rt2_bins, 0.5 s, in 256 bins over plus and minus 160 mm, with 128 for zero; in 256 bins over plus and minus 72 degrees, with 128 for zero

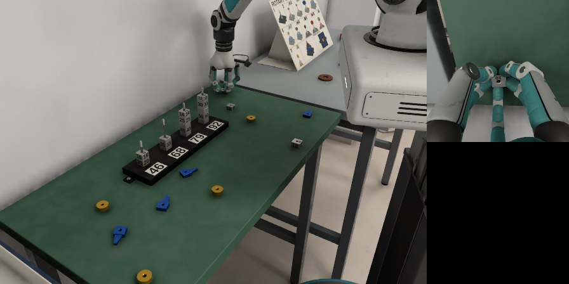R 505 -527 15, 0 0 -100, 96 28 0, 23, tips 0 -16 147, 17 -6 146, 12 16 147, -13 18 147, -17 -5 147. Base. Camera 240 763 599, 20 -83 -53, -97 -22 -2

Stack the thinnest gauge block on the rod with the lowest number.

0 133 149 160 128 128 128 245 128 133 124 124 131 125 123 122 122 132 122 123 135 130 122 128 128 128
